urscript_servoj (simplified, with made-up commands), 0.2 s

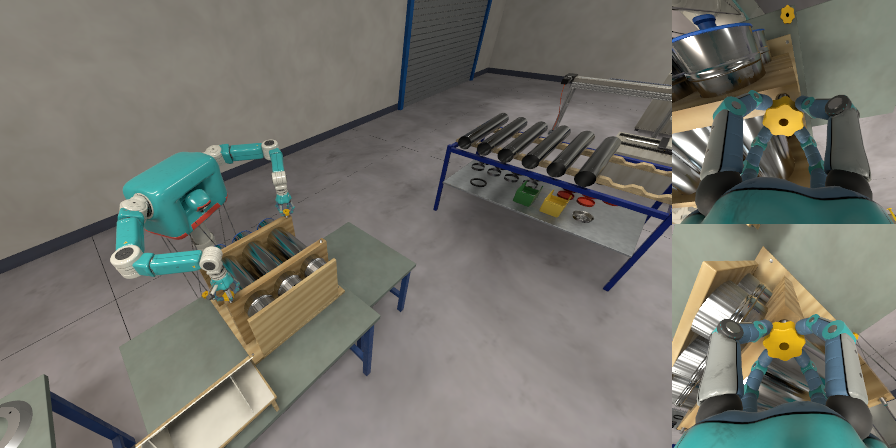R joints 68 62 -63 76 87 -89 -122, 539 -386 527, 0 0 -100, -86 51 0, 38, tips 0 -25 122, 26 0 122, 0 26 122, -26 0 122. L joints 81 49 -77 91 -88 84 153, 497 193 526, 0 0 -100, -8 100 0, 39, tips 0 26 122, 26 0 123, 0 -27 123, -26 0 123. Torso joints 583. Base. Camera 1233 -872 1464, -29 71 -64, 94 34 -4
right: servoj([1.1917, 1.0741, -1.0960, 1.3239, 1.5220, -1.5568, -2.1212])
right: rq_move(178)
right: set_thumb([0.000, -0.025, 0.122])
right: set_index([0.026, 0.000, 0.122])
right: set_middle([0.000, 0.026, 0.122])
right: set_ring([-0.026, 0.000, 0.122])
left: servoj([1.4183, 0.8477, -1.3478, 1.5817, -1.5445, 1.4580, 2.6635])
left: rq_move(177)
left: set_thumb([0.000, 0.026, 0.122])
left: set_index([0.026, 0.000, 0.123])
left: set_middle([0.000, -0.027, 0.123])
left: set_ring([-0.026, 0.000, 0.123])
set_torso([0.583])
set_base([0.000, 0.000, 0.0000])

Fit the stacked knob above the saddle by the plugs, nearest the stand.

right: servoj([1.1852, 1.0678, -1.0975, 1.3167, 1.5168, -1.5492, -2.1247])
right: rq_move(207)
right: set_thumb([0.000, -0.001, 0.110])
right: set_index([-0.008, -0.002, 0.102])
right: set_middle([0.000, -0.010, 0.099])
right: set_ring([0.008, -0.002, 0.102])
left: servoj([1.4111, 0.8462, -1.3508, 1.5801, -1.5504, 1.4513, 2.6617])
left: rq_move(207)
left: set_thumb([0.000, 0.002, 0.109])
left: set_index([-0.008, 0.000, 0.101])
left: set_middle([0.000, 0.008, 0.101])
left: set_ring([0.009, 0.000, 0.101])
